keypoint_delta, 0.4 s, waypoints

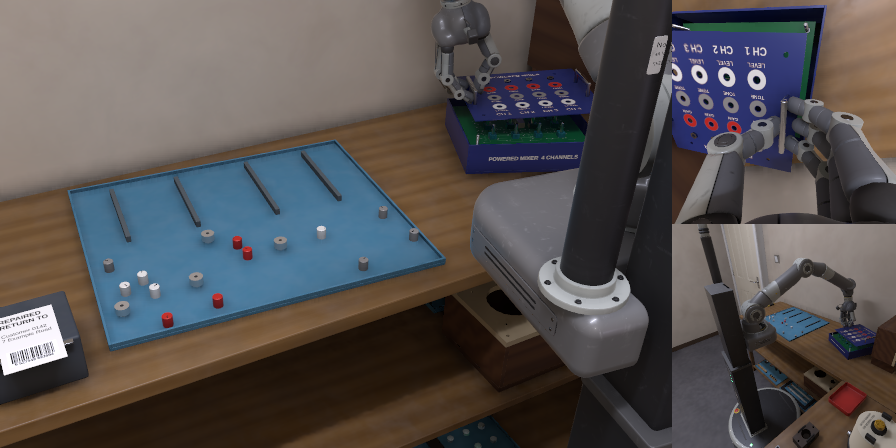R 275 623 1470, 25 97 1, -96 25 -7, 11, tips 0 -13 175, 30 11 178, 0 21 178, -30 10 177. Base. Camera 1549, 0 55 84, 100 0 0

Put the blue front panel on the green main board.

R497501491489503499511497500t500530482i500484493m500478491r500485493 B500500500
